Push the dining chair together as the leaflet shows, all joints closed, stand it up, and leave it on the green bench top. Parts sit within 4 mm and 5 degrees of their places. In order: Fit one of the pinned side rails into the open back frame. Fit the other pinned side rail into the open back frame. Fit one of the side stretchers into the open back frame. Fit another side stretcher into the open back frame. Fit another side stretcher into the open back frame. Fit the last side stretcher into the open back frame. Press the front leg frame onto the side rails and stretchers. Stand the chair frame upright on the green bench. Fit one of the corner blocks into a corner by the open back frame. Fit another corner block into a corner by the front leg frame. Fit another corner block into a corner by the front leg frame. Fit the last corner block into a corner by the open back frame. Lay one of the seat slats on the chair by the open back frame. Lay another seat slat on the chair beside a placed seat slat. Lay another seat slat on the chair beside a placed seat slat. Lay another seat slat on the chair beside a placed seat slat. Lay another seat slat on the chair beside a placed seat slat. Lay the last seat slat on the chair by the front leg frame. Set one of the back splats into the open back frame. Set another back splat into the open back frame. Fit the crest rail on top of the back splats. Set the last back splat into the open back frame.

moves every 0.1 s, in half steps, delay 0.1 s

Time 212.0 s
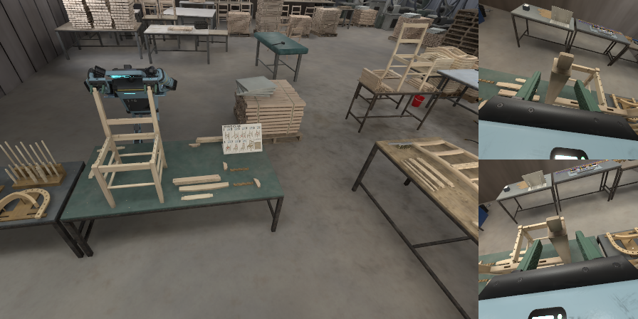C540 R241694664516544412402498481066e182715749 L335694681517542411402499481066e349720785

R492450546 L492452546
R492452543 L493456545
R494466529 L495468531
R498486514 L498484514
L500498500
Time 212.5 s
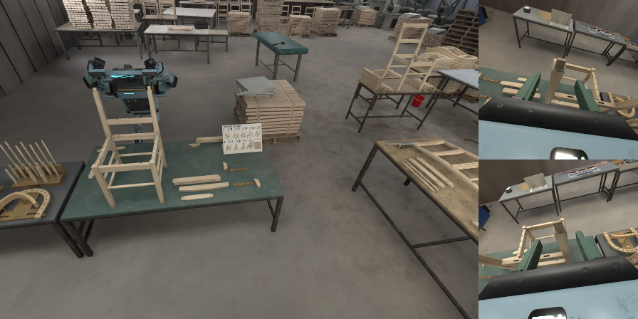C540 R239682674516544412402498481066e181710753 L333683692516542411402499482066e349715788

hold
hold
hold
hold
R500498500
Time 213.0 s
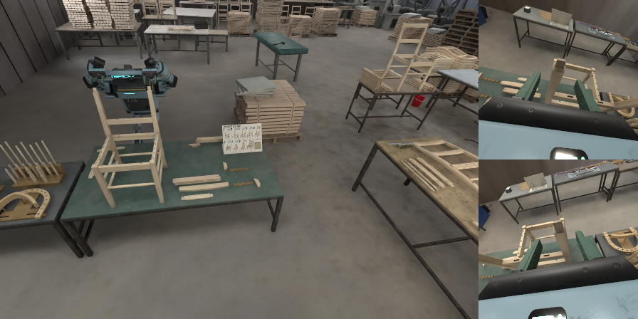C540 R239683674516544412402498481066e181710752 L333683691516542411402499482066e349715788

hold
hold
R500506503501500502493
R497532512504496505500
R494562522509492508500
R490582527512492513500
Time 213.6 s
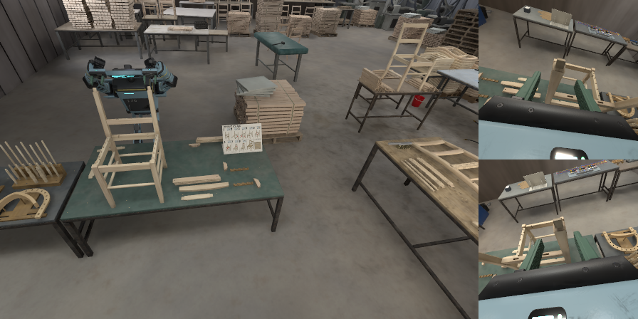C540 R239687676517546413402496479059e177713750 L333683692516542411402499482066e349715788

R491592532513490515500
R492598536516490515500e451538484
R488604538516490515500
R487606539519490516500
R487608539519490516500
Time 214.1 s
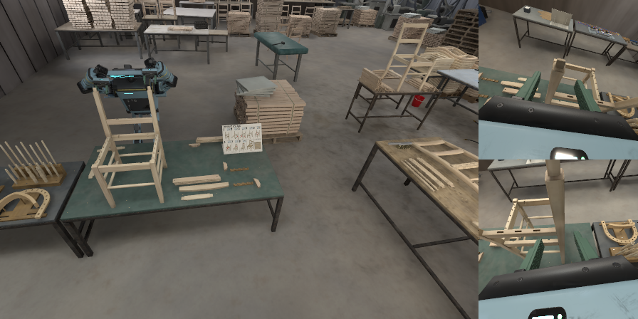C540 R236713685517559421406486469059e164725745 L333683692516542411402499482066e349715788

R490606540521490515500
R490608540521490515500
R488608541522492516500
R486610542523492515500
R486608542522492513500
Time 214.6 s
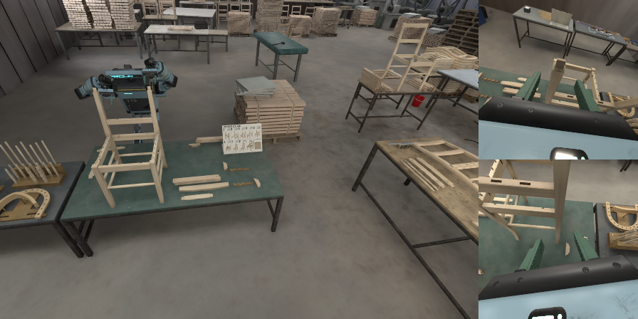C540 R233742696514575435411480458059e157737743 L333683691516542411402499482066e349715788

R486608542522492513500e476540498
R486608542523492515500
R486608542525494514500
R486608542525494514500
R486608542525494514500
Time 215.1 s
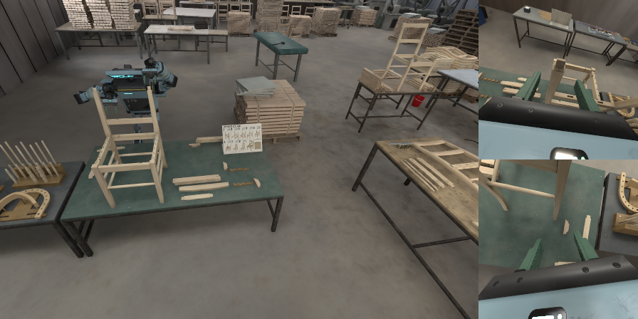C540 R229771708508588454417480448059e152749742 L333683691516542411402499482066e349715788

R486606542525496514500
R486606545527496513500
R486606545527496513500
R485606543527496513500
R485606543527498513500e498546504
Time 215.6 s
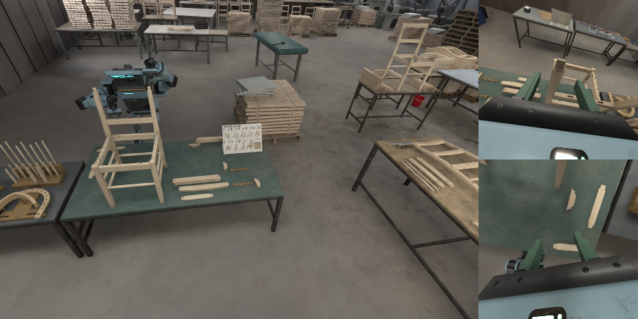C540 R225799720498597476422483440059e151763742 L333683691516542411402499482066e349715788

R486606545527498513500e501544504
R486604545527498513500
R488602544528500514500
R485604543528500514500
R485602543529500513500
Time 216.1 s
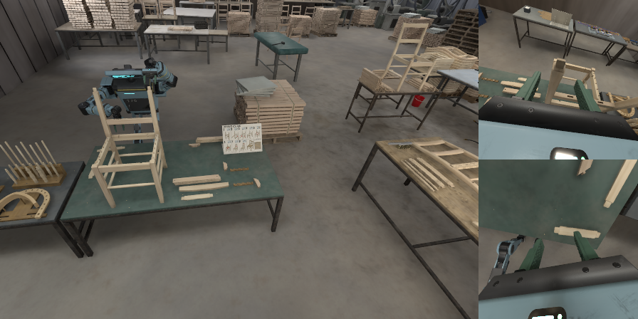C540 R221827732486599501424490436059e153776744 L333683691516542411402499482066e349715788

R485600543529502513500
R486598542528504514500
R487594539525504514500
R488586538525502514500
R488578534524502512500e525538511
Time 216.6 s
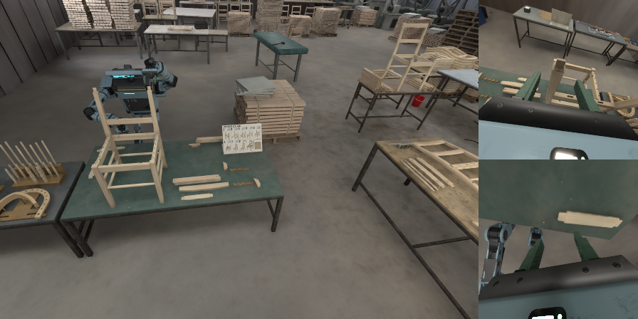C540 R217854743474593527424497436059e159790747 L333683691516542411402499482066e349715788

R490568530520504510500e524532509
R493540518512504506500
hold
R500500500
hold
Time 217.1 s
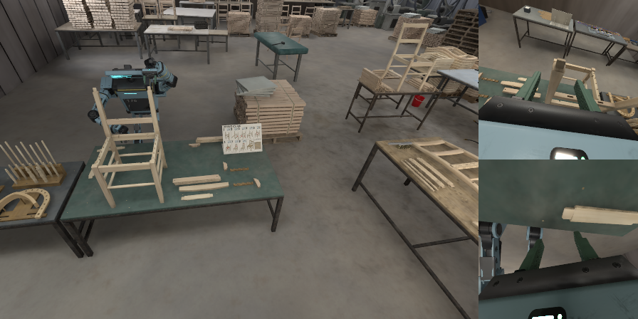C540 R216865749469587539422500437059e162795749 L333683691516542411402499482066e349715788

hold
hold
R500500497
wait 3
B501501502
B504503508
